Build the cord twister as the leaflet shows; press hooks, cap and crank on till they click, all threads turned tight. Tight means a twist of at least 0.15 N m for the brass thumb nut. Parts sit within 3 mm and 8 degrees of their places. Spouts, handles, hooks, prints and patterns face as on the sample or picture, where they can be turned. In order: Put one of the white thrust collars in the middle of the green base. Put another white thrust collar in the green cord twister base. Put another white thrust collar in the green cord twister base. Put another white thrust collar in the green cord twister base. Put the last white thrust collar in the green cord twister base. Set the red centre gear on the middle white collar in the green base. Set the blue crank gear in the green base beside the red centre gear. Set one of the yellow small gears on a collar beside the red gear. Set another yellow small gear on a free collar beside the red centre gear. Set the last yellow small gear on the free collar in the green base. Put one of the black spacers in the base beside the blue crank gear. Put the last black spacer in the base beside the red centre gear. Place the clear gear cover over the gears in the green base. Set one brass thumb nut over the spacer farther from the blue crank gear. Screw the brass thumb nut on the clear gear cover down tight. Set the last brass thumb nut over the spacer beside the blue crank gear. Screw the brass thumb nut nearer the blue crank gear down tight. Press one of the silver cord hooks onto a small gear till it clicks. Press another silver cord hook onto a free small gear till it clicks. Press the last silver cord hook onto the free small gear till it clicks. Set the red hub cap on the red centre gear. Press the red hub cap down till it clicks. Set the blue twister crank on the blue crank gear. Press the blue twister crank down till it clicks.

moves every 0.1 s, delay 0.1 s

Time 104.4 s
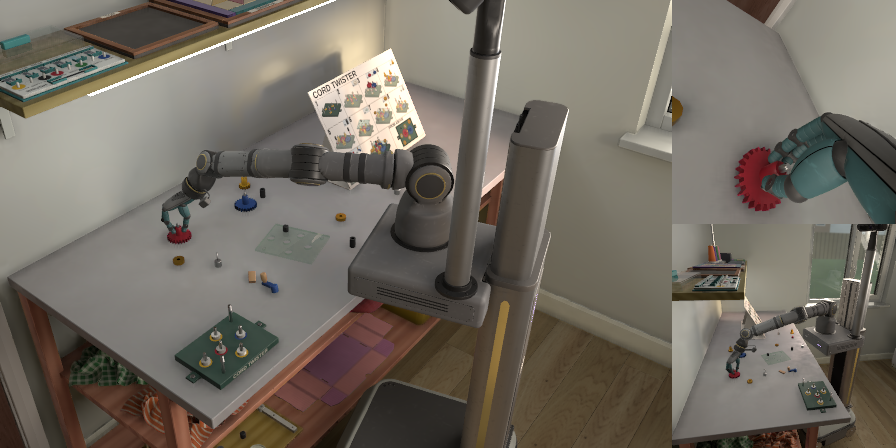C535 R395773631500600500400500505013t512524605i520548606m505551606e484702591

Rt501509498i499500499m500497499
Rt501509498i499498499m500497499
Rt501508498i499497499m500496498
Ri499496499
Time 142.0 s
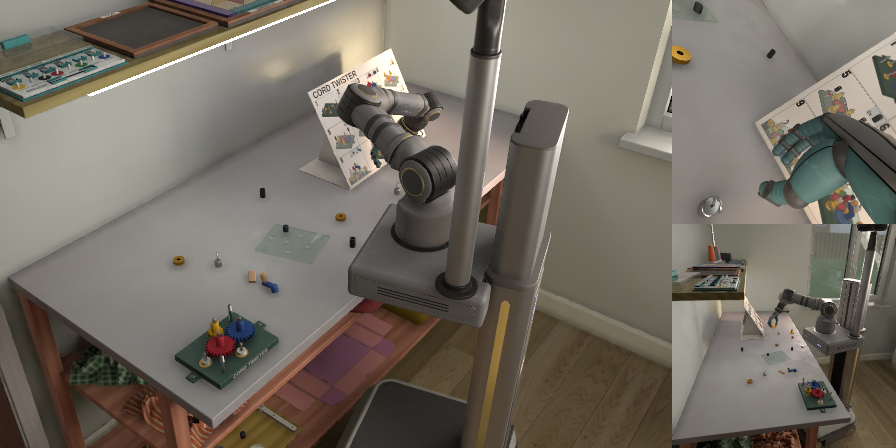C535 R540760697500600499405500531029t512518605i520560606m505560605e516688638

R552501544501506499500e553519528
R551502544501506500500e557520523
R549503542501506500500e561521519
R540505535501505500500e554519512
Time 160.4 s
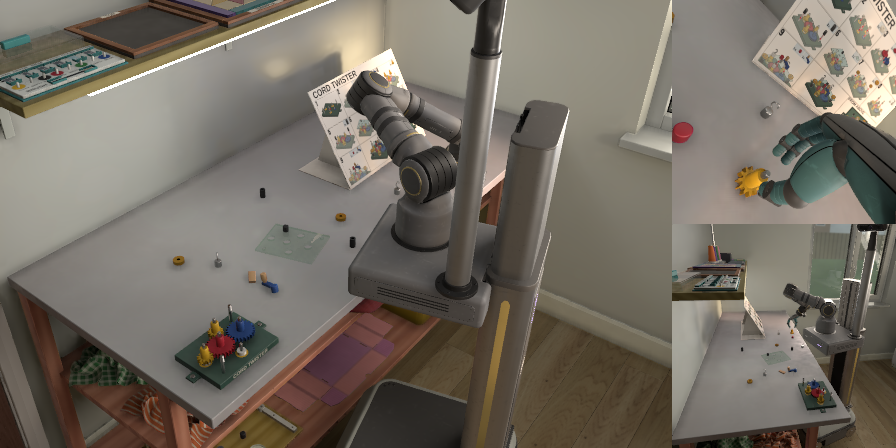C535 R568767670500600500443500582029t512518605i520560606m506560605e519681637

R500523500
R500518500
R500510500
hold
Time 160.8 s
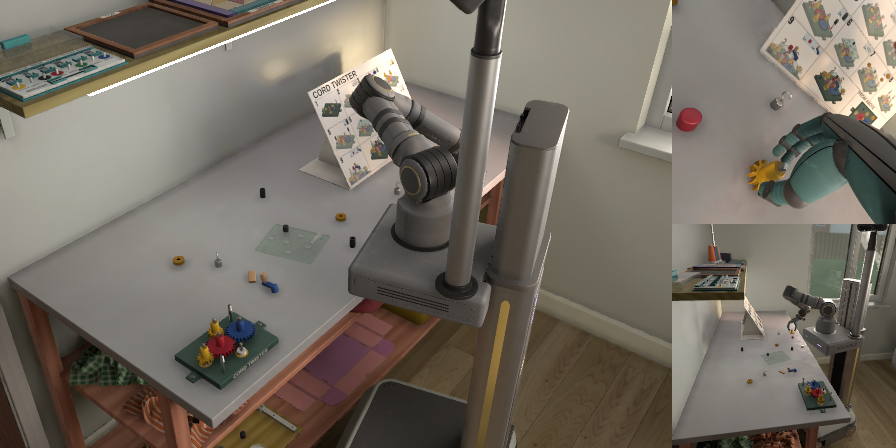C535 R568773670500600500443500582029t512518605i520560606m506560605e520684639

hold
hold
Rt500505500i500496500m500497500
Rt500507500i500494500m500495500
Ri500494500m500495500
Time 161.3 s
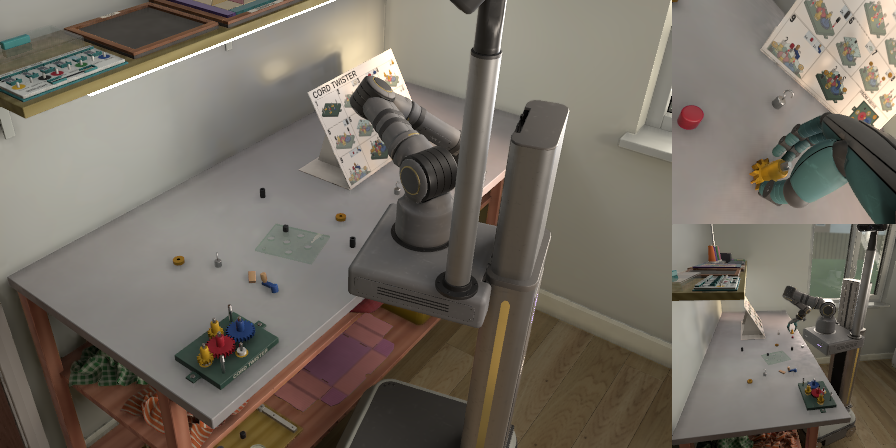C535 R568773670500600500443500582023t512521605i520557606m506558605e520684639

Rt500506500i500494500m500495500
Rt500505500i500494500m500495500
Rt500506500i500494500m500495500
Rt500501500m500499500
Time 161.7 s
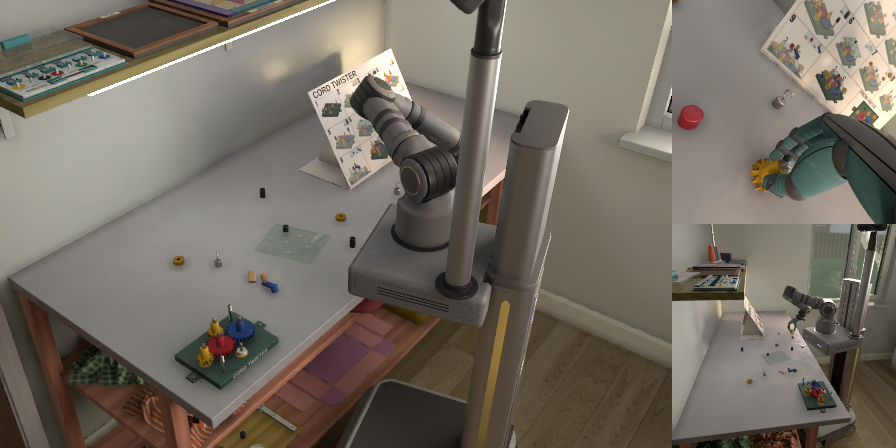C535 R568773670500600500443500582013t512526605i520551606m506553606e520684639

Rt501506498i500497499m500498499
Rt501510496i499496498m500497498
Ri499497498
Rt501509497
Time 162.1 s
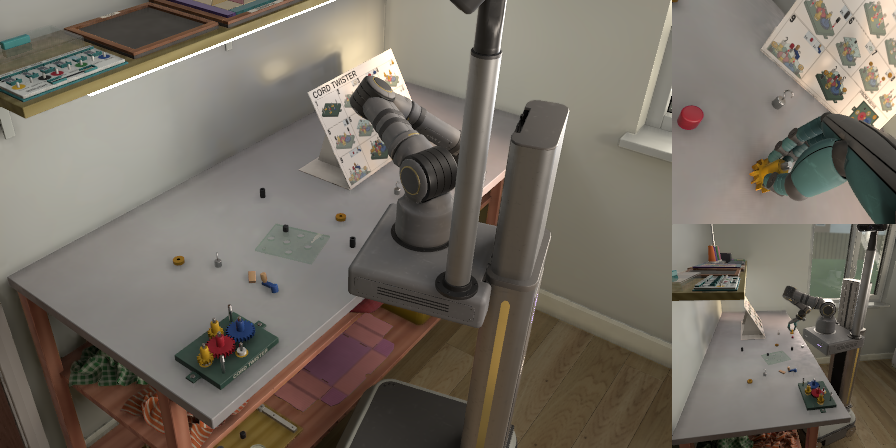C535 R568773670500600500443500582011t512528604i520550606m506553605e520684639

Rt501508498
R499499500t501507498m499496498
R499493500
R497486500501497500500
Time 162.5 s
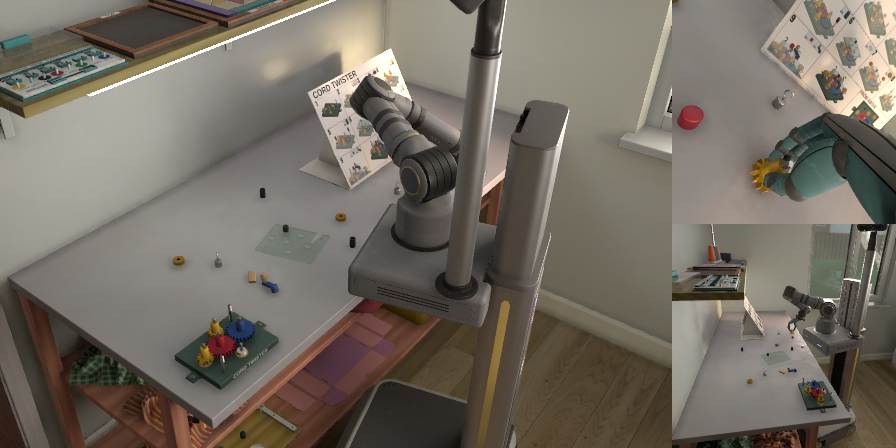C535 R568773670500600500443500582011t513528604i520551605m505553605e520684639

R493484498501491500500
R488486495500484500500e494498496
R485490494500479500500
R482493494500476500500
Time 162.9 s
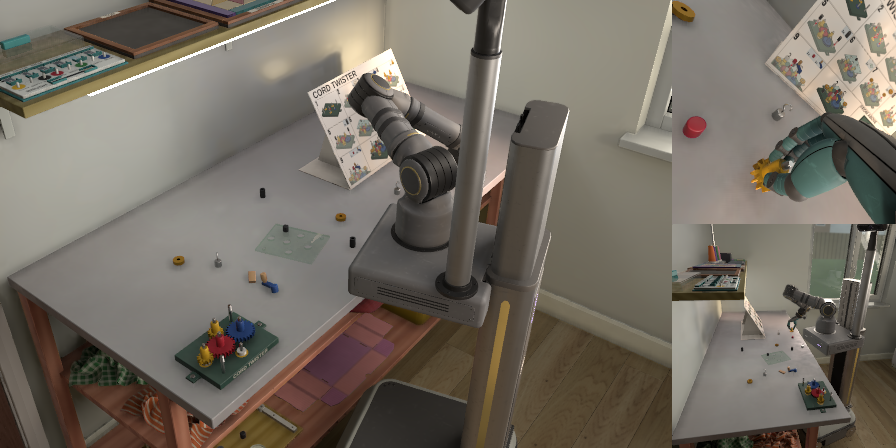C535 R564768668500600500429500570011t513528604i520550605m505552605e518682637

R482495494500475500500
R482497493500475500500
R482497493500475500500
R481498493500475500500e492505497
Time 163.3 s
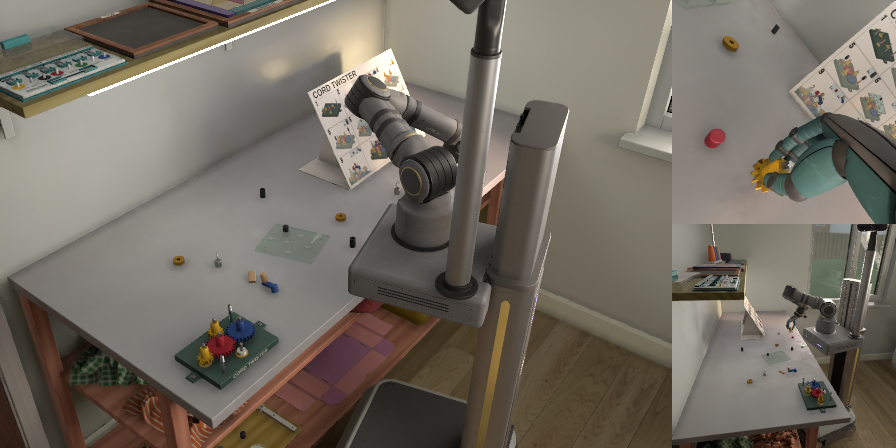C535 R559767666500600501413500550011t513528604i520550605m505552605e517683637

R481498494500475500500e490505496
R482498493499475500500e490506496
R482498493499475500500
R482498493500475500500
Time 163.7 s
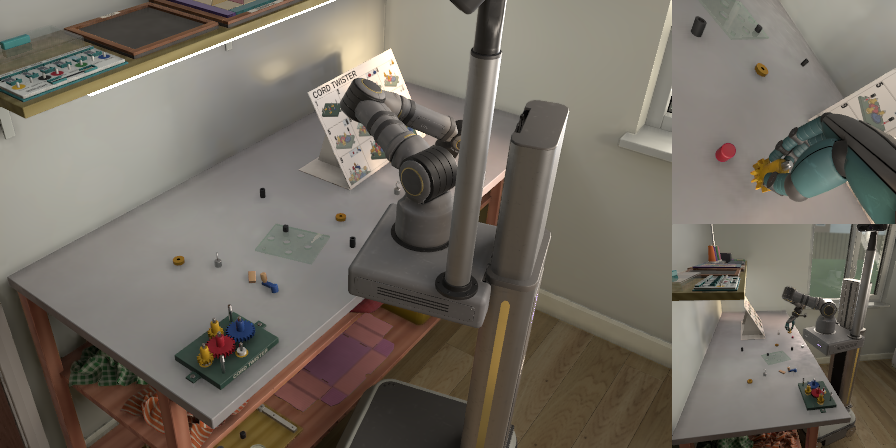C535 R553766664500600500403500523011t513528604i520550605m505552605e514684635

R482499493500476500500
R481499493500476500500e494496494
R482499493499475500500e494492493
R482498494500475500500t499507498i499495499m501497499e496490493
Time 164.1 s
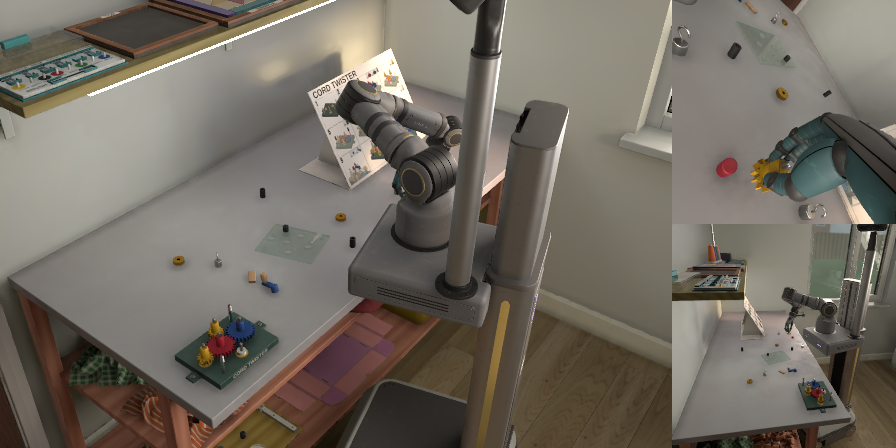C535 R547766662500600500400500494011t513528604i520550605m505552605e511684633

R482498494500475500500e498488493
R482499494500475500500e499484492
R481499493499475500500e510470492
R482499493499476500500e524458493
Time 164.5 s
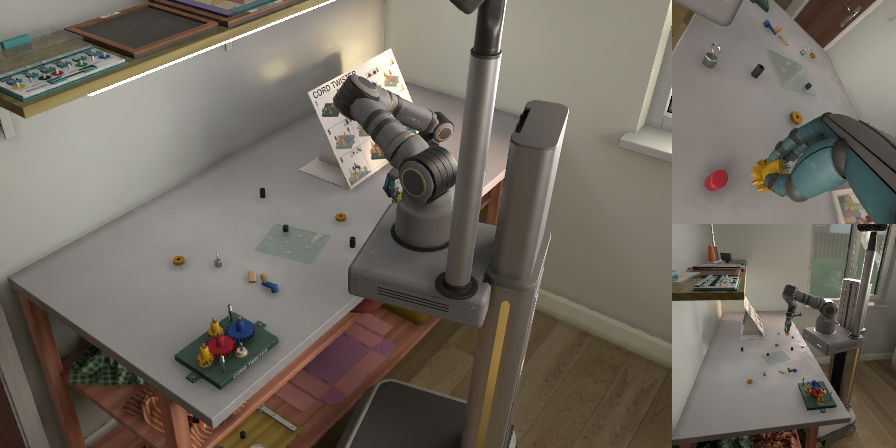C535 R540766659500600500407500462011t511528604i520550606m506553605e511678631

R482498493500476500500e531455493
R482497494501475500500t502509498m499496499e529462493
R482497494501474500500t502510497i499495498m499495498e523472493
R481498494500475500500t502511497e517480494
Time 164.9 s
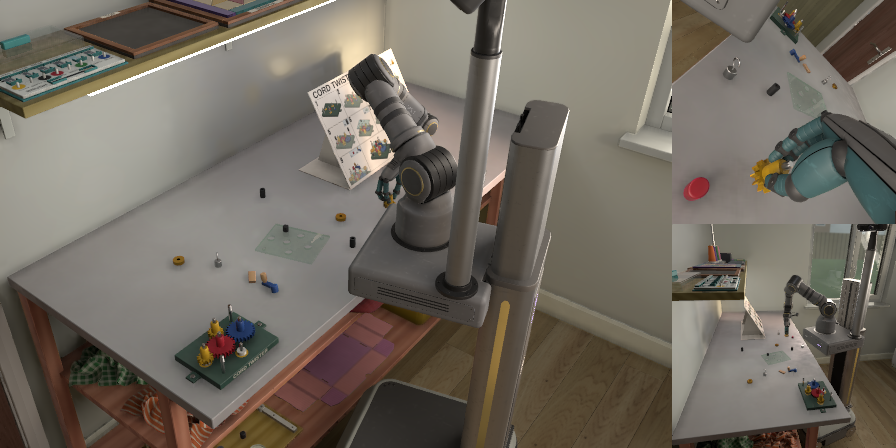C535 R535765657500600501420500440011t512528604i520550606m505553605e520665628

R482498493500475499500t502507498i499496498m500496498e513486494
R481498492500475499500m500496499e509489494
R481498491500475500500e506491494
R480498490500475500500e504492495
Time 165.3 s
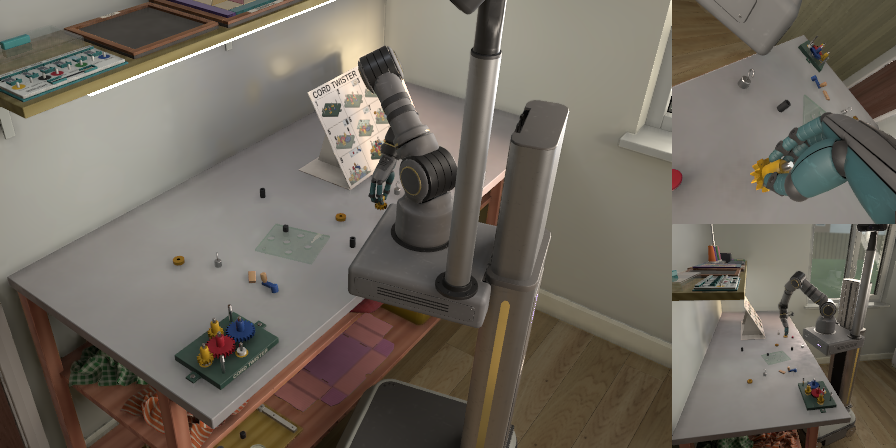C535 R529765654500600501441501420011t512527604i520550605m505553605e524660626

R479499489500476500500e502493494
R478498487500476500500e500494493
R477498484500476500500e497494492
R475498480499475500500e496493490
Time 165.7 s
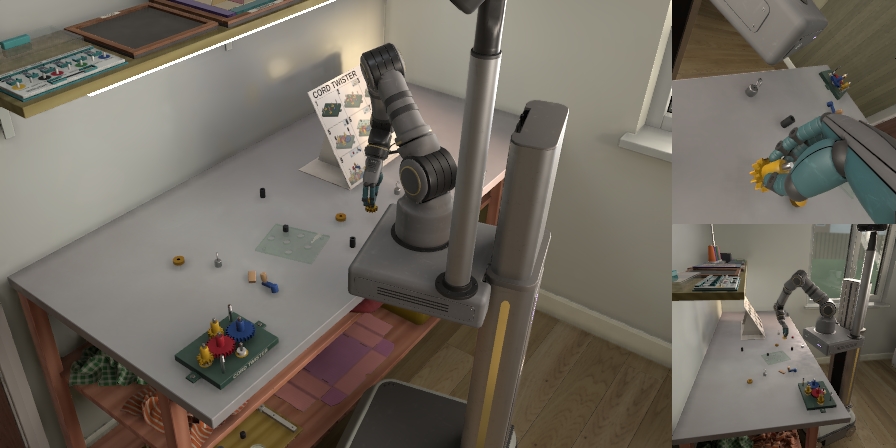C535 R521764649500600501469501405011t513527604i520550605m505552605e524658624

R471497473499475500500e497491488
R467497465500477499500e496489483
R465496454500483500500e495486477
R464496446500489500500
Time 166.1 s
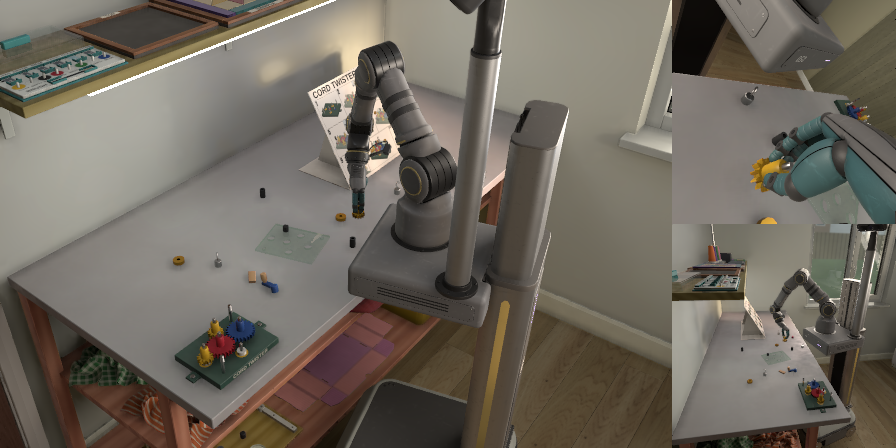C535 R511763639500600501492501400011t513527604i520550605m505552605e523655619

R465496440
R466496438
R467496438t500508498
R467495438t500510497m500496498
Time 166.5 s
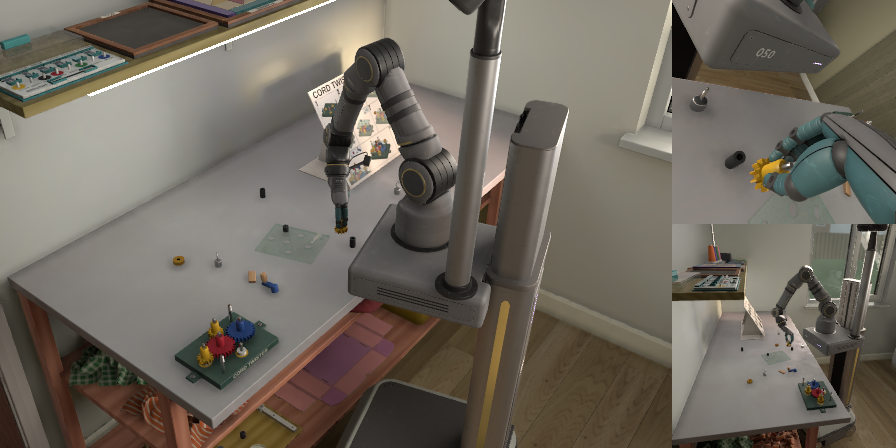C535 R498762616500600501497501400011t512527604i520550605m505552605e522650609

R467495438t500511497i499495499m500495498
R467495438
R467496438t501511497
R467496438
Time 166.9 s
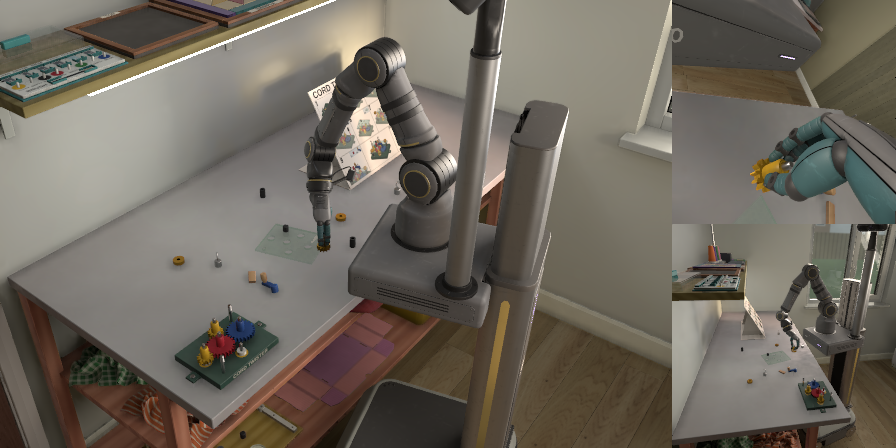C535 R489761597501600501496501400011t512528604i520550606m505553605e521647601

R466496438
R466495438
R466495438
R466495438e485504480
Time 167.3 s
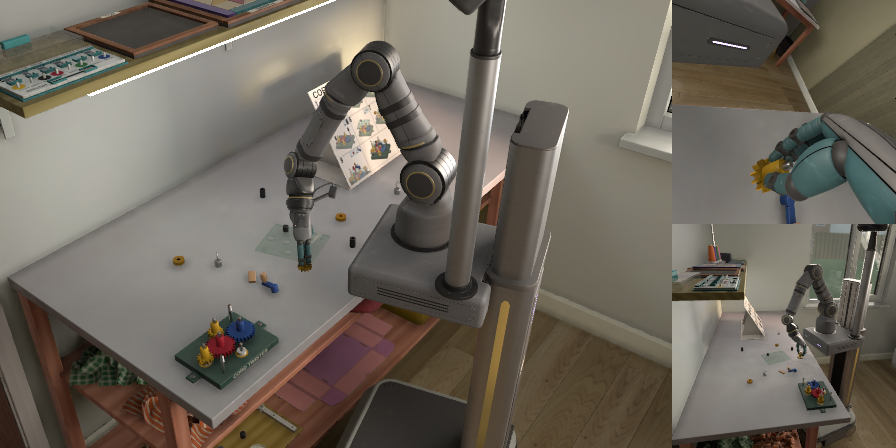C535 R478759576501600501497501400011t512528604i520550606m505553605e518647595

R466496439
R466496439
R466496439
R466495438
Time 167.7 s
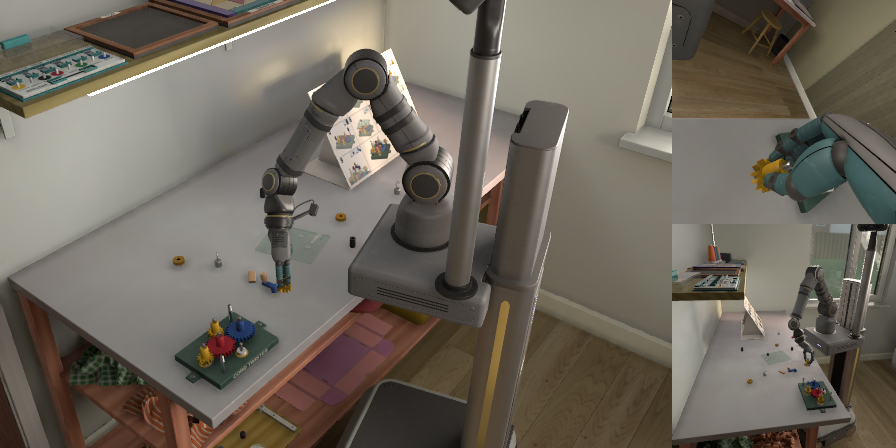C535 R467758555501600501497501400011t512528604i520550606m505553605e512649588

R465495438
R465496438
R465497439
R467500442
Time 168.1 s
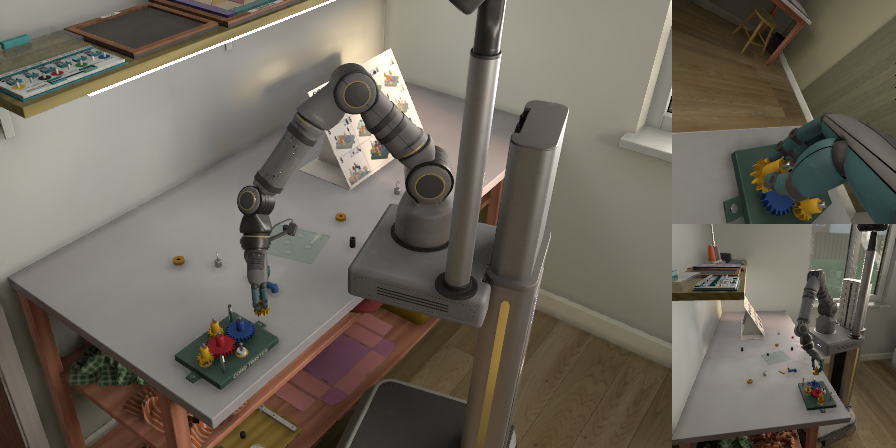C535 R456757534501600501497501400011t512528604i520550606m505553605e505655581

R473505453
R481509467e485519479
R489509484
R495505494
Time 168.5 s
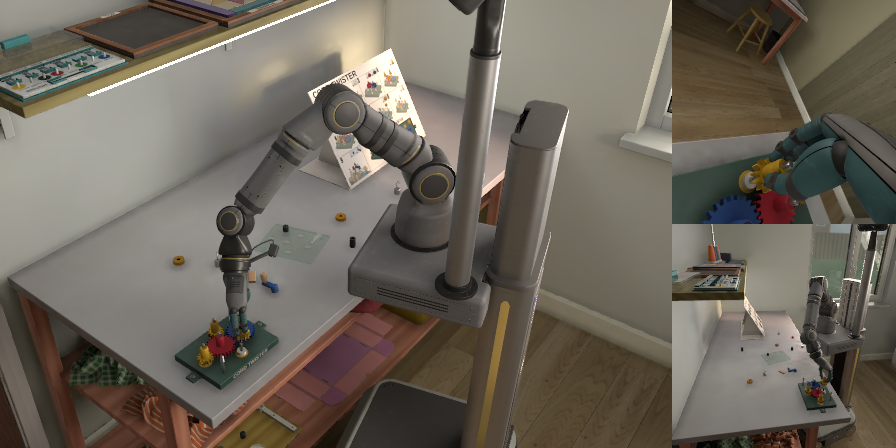C535 R449759520501600501496501400011t512528604i520550606m505553605e500661573

Rt501507498i499496498m500496498
hold
hold
hold
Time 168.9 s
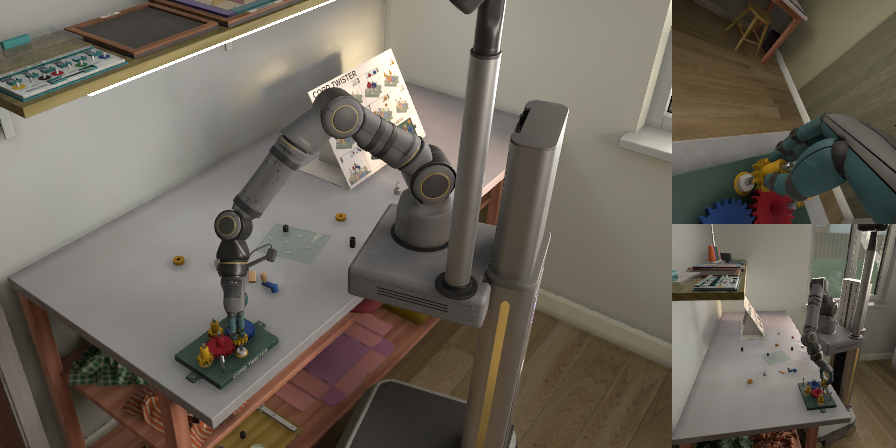C535 R448760520500600501496501400011t512527605i520550605m506552605e499662573

hold
R501499502
hold
hold
hold
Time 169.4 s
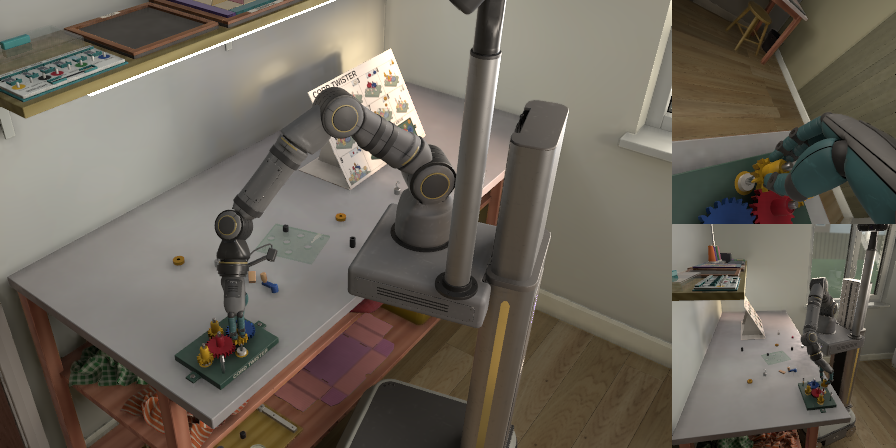C535 R449760520500600501496501400011t512527605i520550605m506552605e499661573

R501501502501500501500
R502504502
R502507502502500502500
R502508502
R501510502
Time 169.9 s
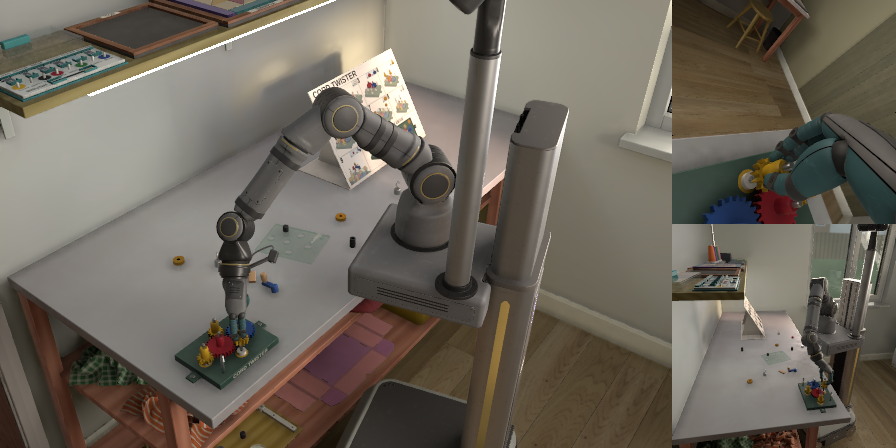C535 R449762520498600503496502400011t512527605i520550605m506552605e499662573

R501511502500500501500
R500513501
R501514501
R501510501
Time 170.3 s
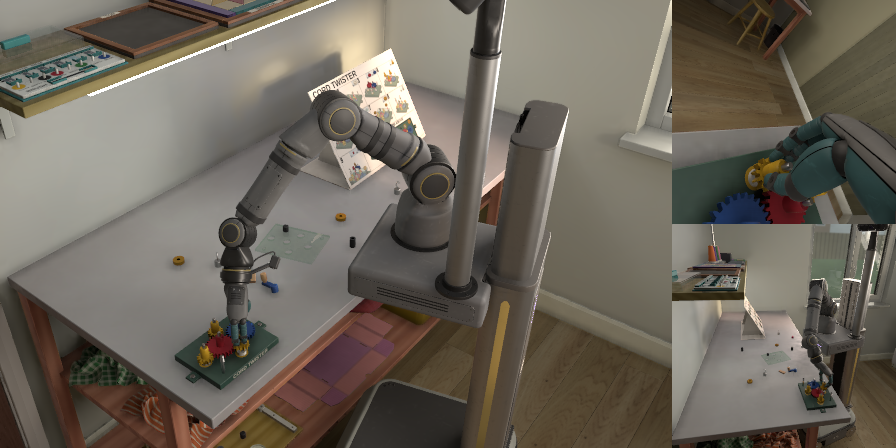C535 R449766521498600503496502400011t512527605i520550605m506552605e498664573

hold
hold
hold
Rt501506498i500498499m500497499
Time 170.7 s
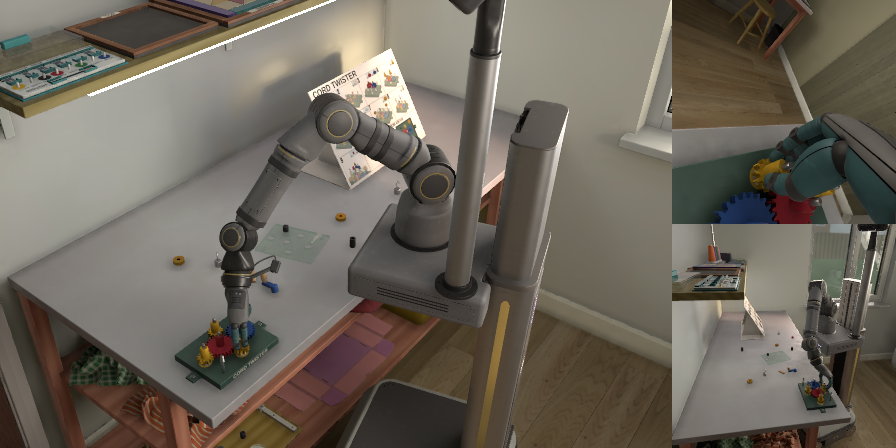C535 R449767521498600503496502400011t512527604i520550605m506553605e497665573

Rt501502500i500499500m500499500
Rt500499500i500501500m500501500
R500500501t500498500i500501500m500501500
Rt500498500i500502500m500502500
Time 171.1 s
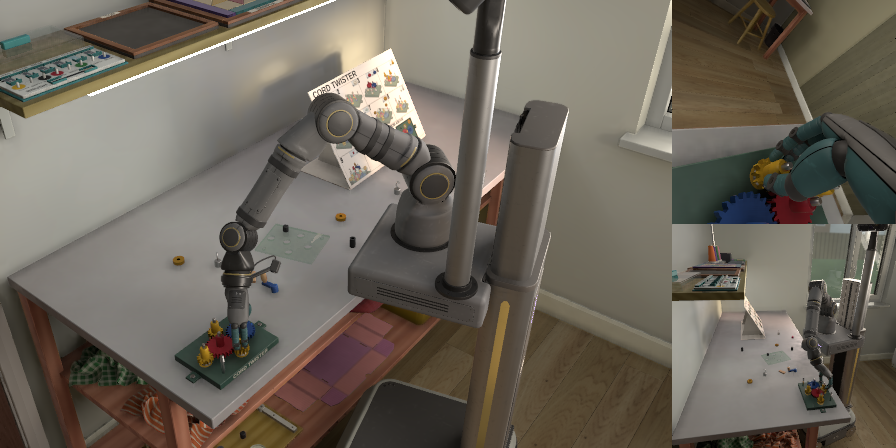C535 R449767521498600503496502400014t512526605i520551605m506554605e497664573

Rt500497500i500503500m500502500
R500499501t500494500i500506500m500506500
Rt501494500i500506500
Rt501496500m500503500
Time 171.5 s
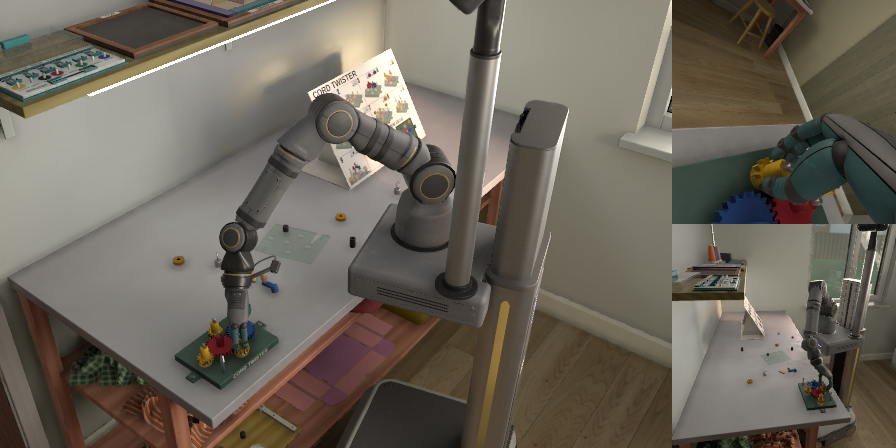C535 R449767521498600503496503400024t512521605i520556605m506559605e497665573

hold
R500498501i500501500
R500490501
R500480505500501500500
R500473520500505500500
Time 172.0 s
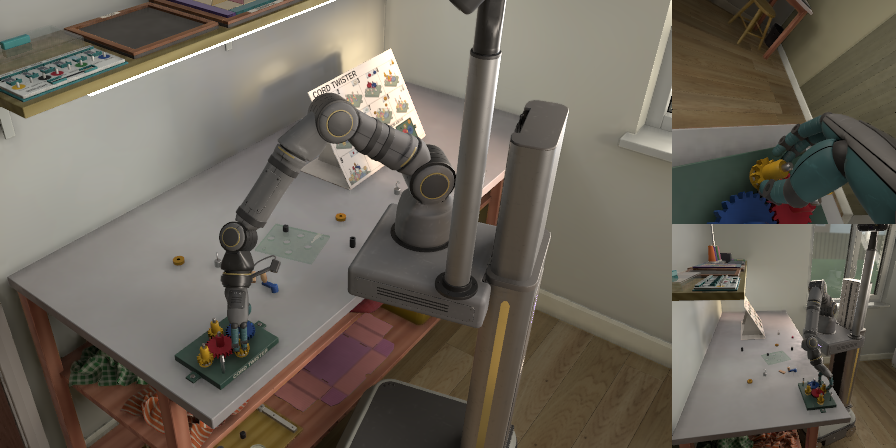C535 R449766521498600503496503400027t513520605i520559605m506560605e498663573

R500473539499509500500
R500481556499512500500
R500490565499513500500
R500497568500514500500e514487526
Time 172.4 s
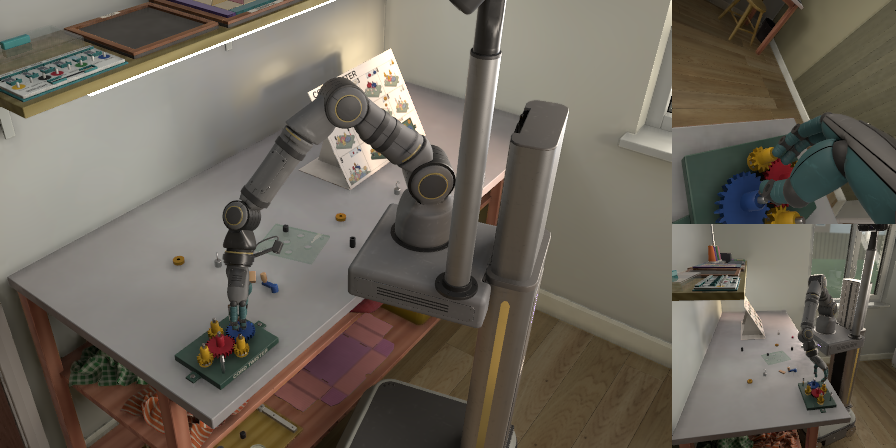C535 R449758533497600502486502401027t513519605i520559605m506560605e504656581

R500500569500515499500e512490524
R500500569500515499500e511492523
R500500569499515500500e510494523
R500501570499515500500
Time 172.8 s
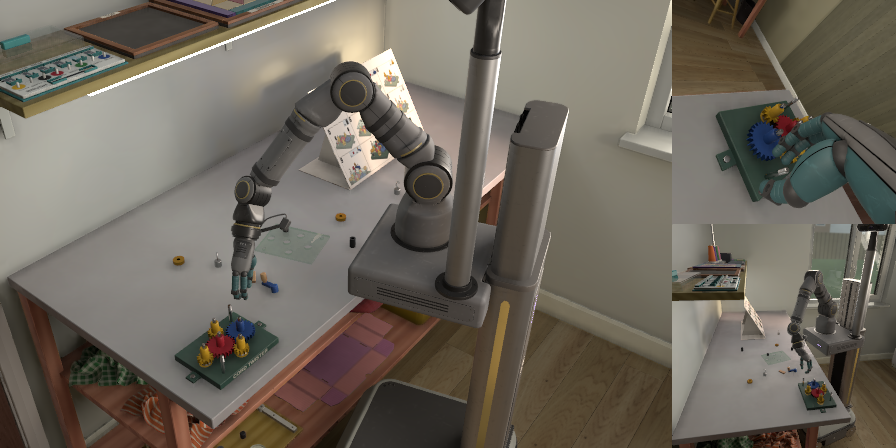C535 R449758556498600502469501405027t513519605i520559605m506560605e507653589

R500501569499515500500
R500501569500515500500
R500501569500515500500
R500501569500515500500
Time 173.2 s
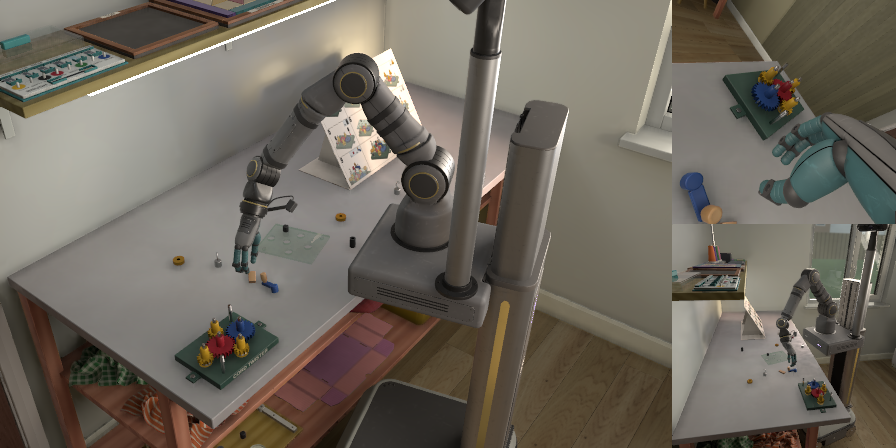C535 R448758579498600501453500412027t513519605i520559605m506560605e510652597

R500501569500515500500
R500500569500514500500
R500501569500514499500
R500501569500515499500
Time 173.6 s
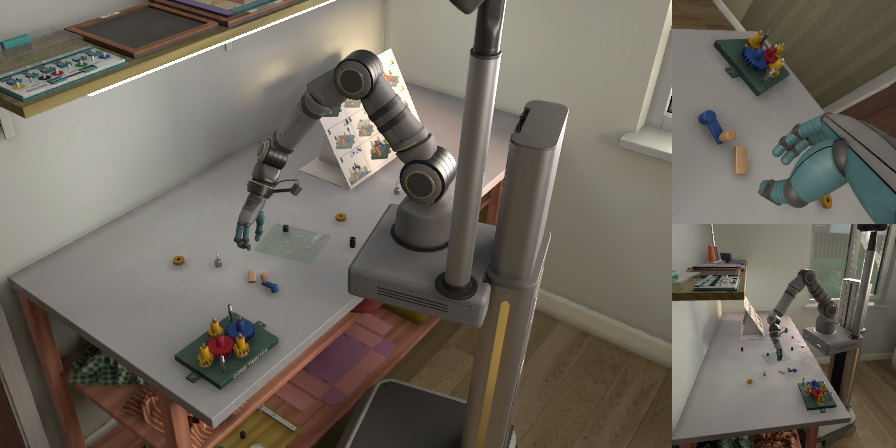C535 R448759605499600501437500422027t513519605i520559605m506560605e511654604

R500501569500515500500
R500500569500515500500
R499500569500515500500e496516520
R499501569500515500500e495518520
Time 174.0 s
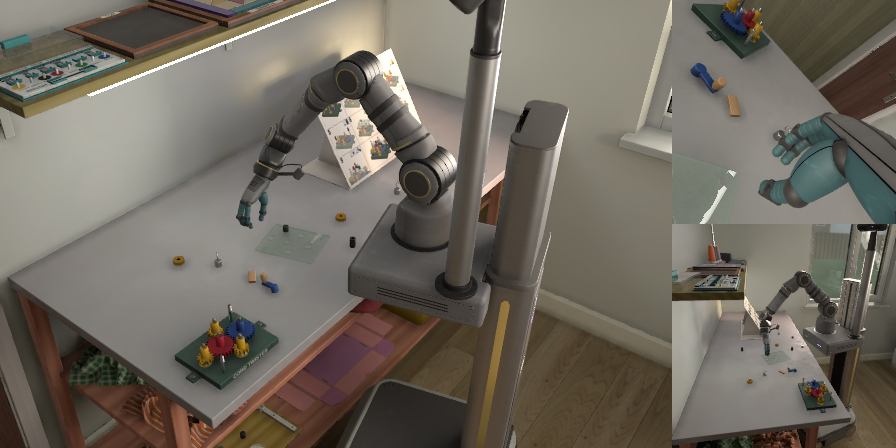C535 R448759625499600501426500432027t513519605i520559605m506560605e510659612

R499501569500515500500
R500501569500515500500
R500501569500515500500
R500501568500515500500
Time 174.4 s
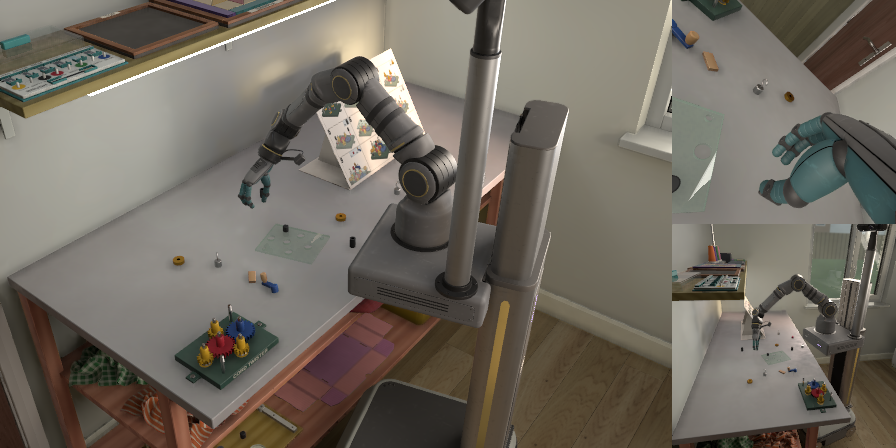C535 R447759648500600500416500446027t513519605i520559605m506560605e509666619

R500502569500515500500
R500504567500515500500
R500508564500514500500
R500514549500511500500
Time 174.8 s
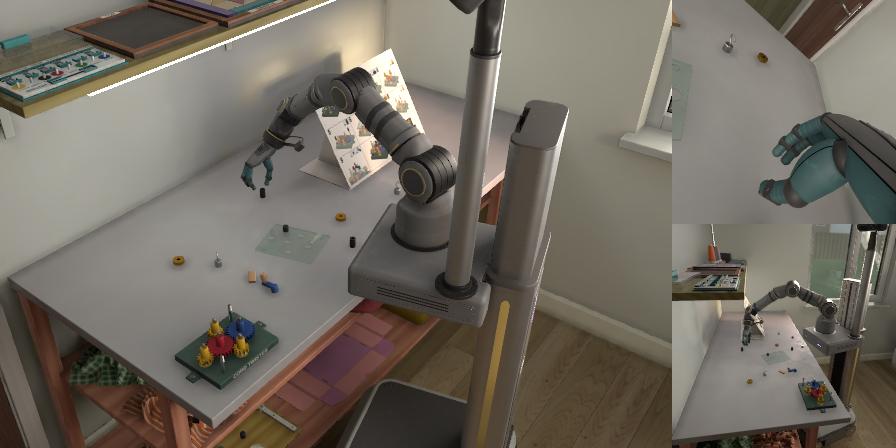C535 R447760671501600500408500462027t513519605i520559605m506560605e508678628

R500518532501507501500
R500515515
hold
hold
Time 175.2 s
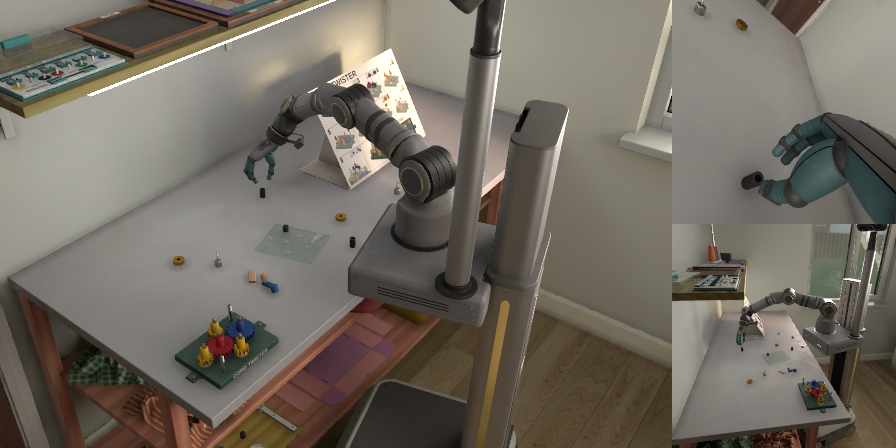C535 R447765682500600500405500469027t513519605i520559605m506560605e509687633

R500500500500500500500
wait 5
R500499499
hold
hold
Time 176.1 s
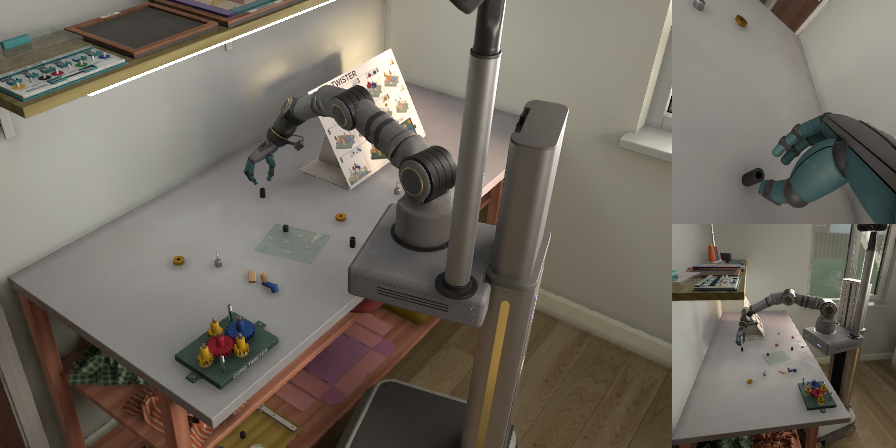C535 R447766682500600500405500469027t513519605i520559605m506560605e509687633

hold
R500500500
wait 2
R500506499
R500512499
R499520499
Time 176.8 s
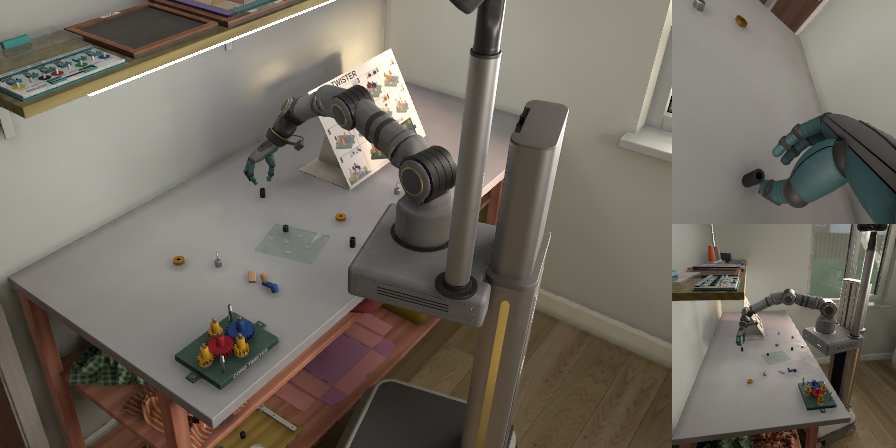C535 R447766682500600500405500469027t513519605i520559605m506560605e509688633

R499525500
R499523500
R500518500
R500509500
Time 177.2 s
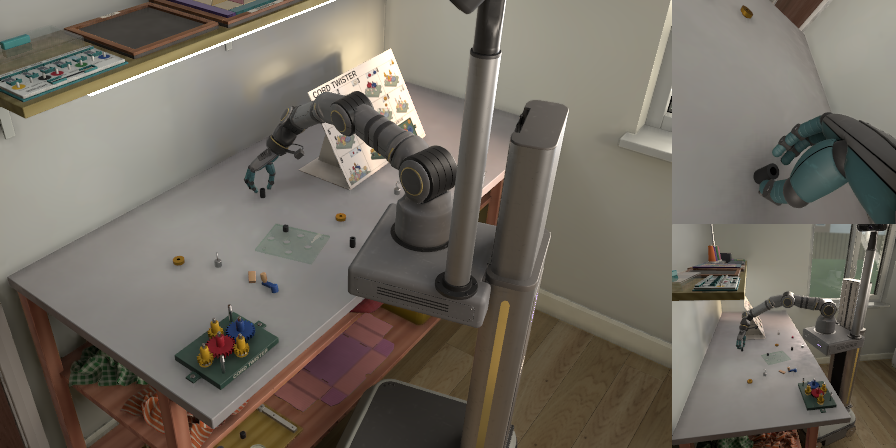C535 R446774682500600500405500469027t513519605i520559605m506560605e508693634

R500504500
hold
hold
hold
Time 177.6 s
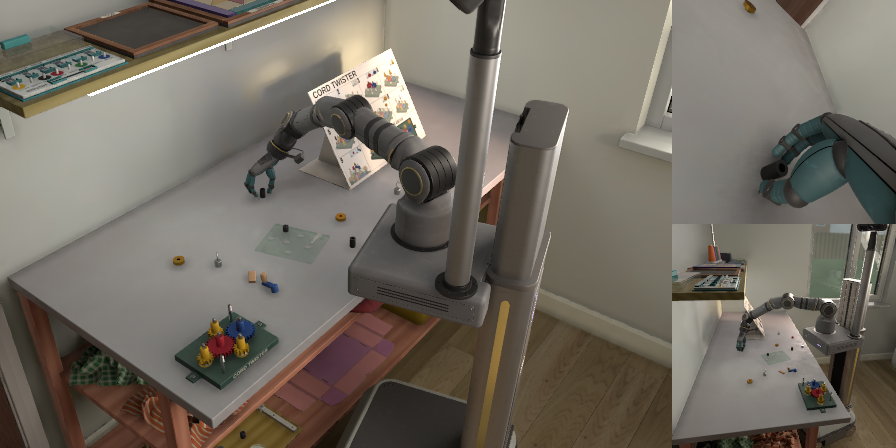C535 R446776682500600500405500469027t513520605i520559605m506560605e509694634

Rt500504500i500498500m500498500
Rt500506500i500496500m500495500
Ri500496500
Rt500505500i500496500m500495500
Rt500505500i500496500m500495500
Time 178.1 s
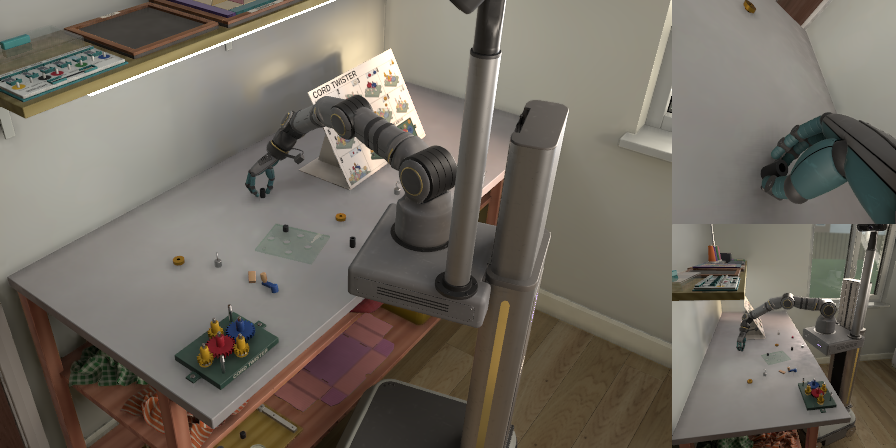C535 R446776682500600500405500469017t513525605i520555605m506555605e508694634

Rt500505500i500496500m500495500
Rt500505500i500495500m500495500
Rt500500499i500495500m499500500
Ri500497500m500501500
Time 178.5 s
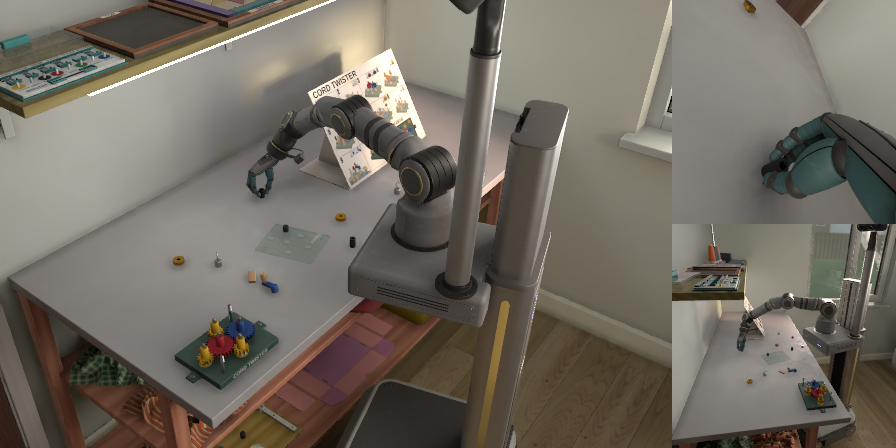C535 R446776682500600500405500469011t513527605i520550606m505551605e508694634

Rt500506498i499499499m500498499
Rt501508498m500497499
Rt501507499
R500498500t501505499
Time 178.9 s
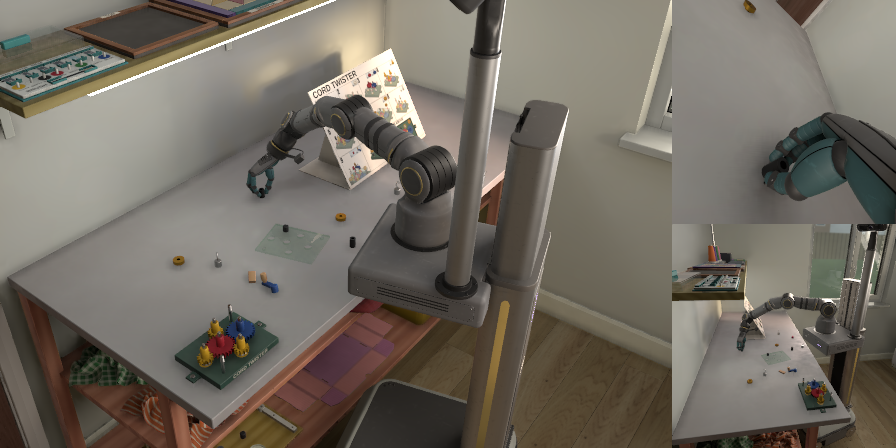C535 R446776682500600500405500469009t513529604i520551605m505551605e508694634

R500492499i500497499
R500486495t500504499
R499481480500498500500e495469487
R498479463500496500500
